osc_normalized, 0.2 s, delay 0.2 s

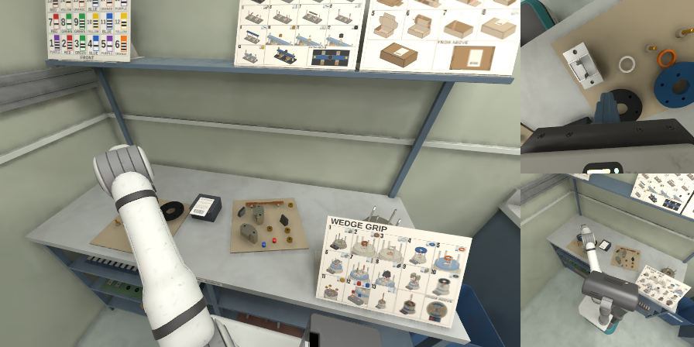R 549 -446 129, -1 0 -100, 94 -35 -1, 0. Base. Head -77 36. Camera -57 65 780, 18 -79 -58, -98 -22 0

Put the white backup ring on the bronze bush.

[0.080, 0.024, -0.225, 0.001, -0.001, 0.015, 0.93, 0.000, 0.000, 0.000, 0.000, 0.000]
